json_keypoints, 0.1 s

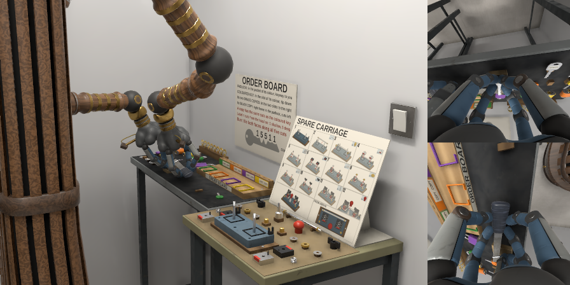R 464 220 42, 36 3 -93, -60 77 -21, 36, tips 0 -30 175, 26 8 175, 4 26 177, -25 -6 176. L 445 360 37, 44 -9 -89, -49 81 -32, 10, tips 0 9 179, 11 -2 179, -1 -20 180, -21 0 179. Base. Camera -354 -1538 598, 46 86 -23, 88 -47 0
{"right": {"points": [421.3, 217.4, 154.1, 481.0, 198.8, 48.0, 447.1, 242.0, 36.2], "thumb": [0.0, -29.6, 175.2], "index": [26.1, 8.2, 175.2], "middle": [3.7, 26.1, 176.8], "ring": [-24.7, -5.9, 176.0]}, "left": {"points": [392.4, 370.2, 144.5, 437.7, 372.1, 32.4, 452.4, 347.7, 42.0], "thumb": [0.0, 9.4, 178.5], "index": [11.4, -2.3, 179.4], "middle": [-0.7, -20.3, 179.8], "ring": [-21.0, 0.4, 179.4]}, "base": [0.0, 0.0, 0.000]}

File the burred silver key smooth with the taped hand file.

{"right": {"points": [418.6, 201.0, 153.9, 473.9, 189.7, 46.0, 448.9, 221.4, 37.7], "thumb": [1.0, -11.5, 165.2], "index": [7.5, -15.6, 164.6], "middle": [-14.1, 1.8, 160.7], "ring": [-4.5, 15.0, 163.7]}, "left": {"points": [392.7, 368.3, 142.3, 440.0, 366.1, 31.6, 449.8, 349.9, 37.9], "thumb": [0.0, -3.9, 170.5], "index": [-10.4, -0.3, 165.4], "middle": [-0.1, 2.2, 166.5], "ring": [0.1, -0.3, 167.3]}}
